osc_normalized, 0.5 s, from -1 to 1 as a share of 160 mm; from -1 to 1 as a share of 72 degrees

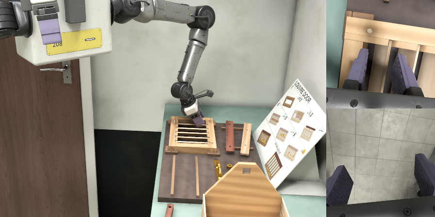R 503 -251 631, 13 6 -99, 93 -36 10, 94. L 156 551 74, 20 49 -85, 75 -64 -19, 37. Base. Camera 1348 -591 840, -72 56 -40, 61 79 2

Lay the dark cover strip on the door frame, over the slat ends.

[0.000, 0.000, 0.000, 0.000, 0.000, 0.000, -1.00, 0.142, 0.043, 0.234, -0.061, -0.012, 0.181, 0.10, 0.000, 0.000, 0.000]
